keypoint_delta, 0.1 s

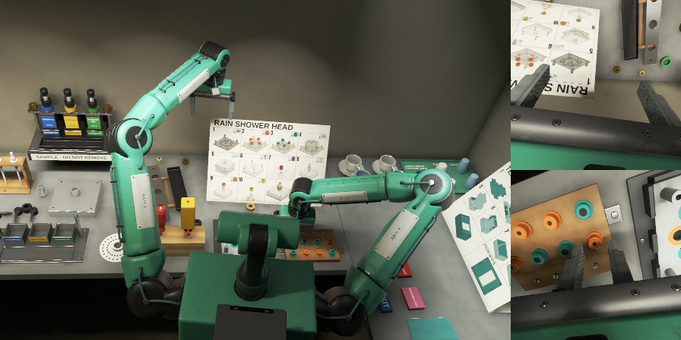R 241 1248 1013, 0 100 0, -100 0 5, 29. L -50 955 1258, 0 100 0, -100 0 5, 110. Base. Camera 1306, 6 69 72, 100 -9 0

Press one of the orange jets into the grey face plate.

R501517501 L500500500 B500500500
